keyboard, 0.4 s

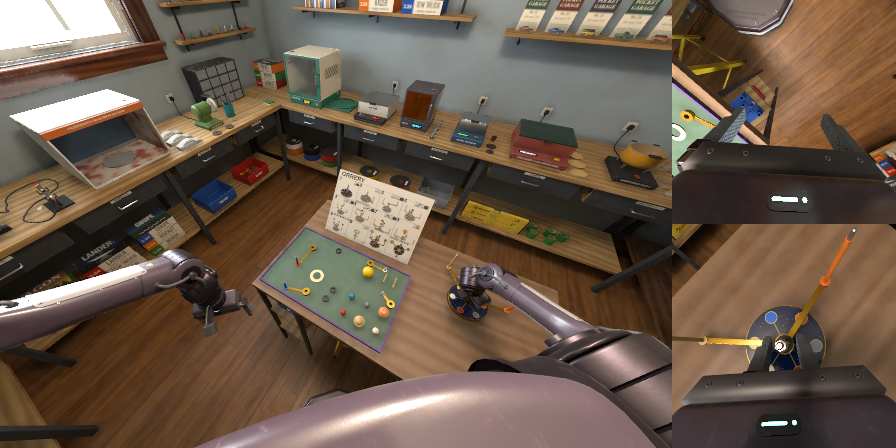R 506 792 351, 47 87 15, 30 0 -96, 34. L -331 715 250, 0 100 0, -97 0 -26, 110. Base. Camera 854, 0 75 67, 100 0 0

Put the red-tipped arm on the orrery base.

R> d1 r11 w1 z3
